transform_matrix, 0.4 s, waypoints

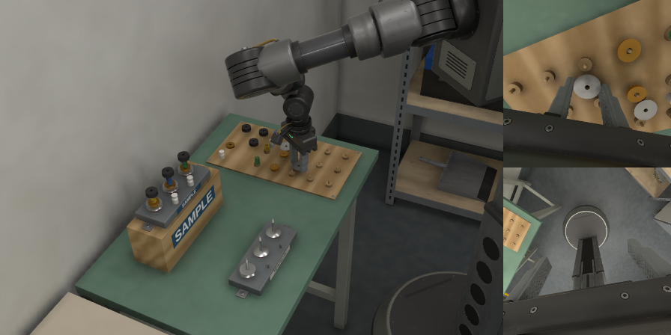R 306 -81 478, 0 0 -100, 0 -100 0, 110. L 316 433 23, 0 0 -100, 99 14 0, 37. Base. Camera -889 999 1125, 72 -26 -64, -37 -93 -5
right matrix: 1.000 0.000 0.000 0.306 0.000 -1.000 0.000 -0.081 0.000 0.000 -1.000 0.478; gripper: 0.110
left matrix: -0.143 0.990 0.001 0.316 0.990 0.143 -0.003 0.433 -0.003 0.001 -1.000 0.023; gripper: 0.037
base: 0.000 0.000 0.000

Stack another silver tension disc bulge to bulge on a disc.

right matrix: 1.000 0.001 0.000 0.305 0.001 -1.000 0.000 -0.081 0.000 0.000 -1.000 0.478
left matrix: -0.143 0.990 0.000 0.290 0.990 0.143 -0.003 0.455 -0.003 0.000 -1.000 0.096; gripper: 0.031
